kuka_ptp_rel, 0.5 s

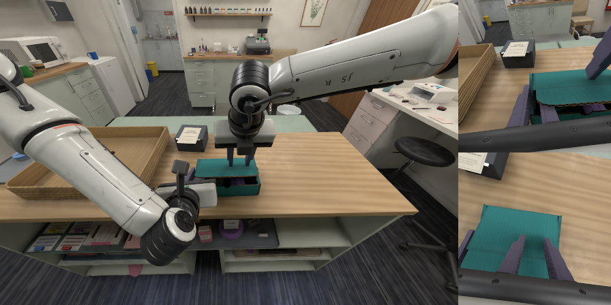R joints 122 16 -114 103 -82 67 -99, 484 -29 121, 34 1 -94, 4 -100 0, 39. L joints 110 15 -129 137 -151 95 -40, 474 100 85, 89 4 -46, 7 -100 5, 16. Torso joints 329. Base. Head 0 41. Camera 154 0 446, 75 0 -66, 0 -100 0

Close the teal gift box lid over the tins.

L: PTP_REL {A1 0.08, A2 -1.23, A3 0.89, A4 1.19, A5 2.31, A6 1.86, A7 -0.35}
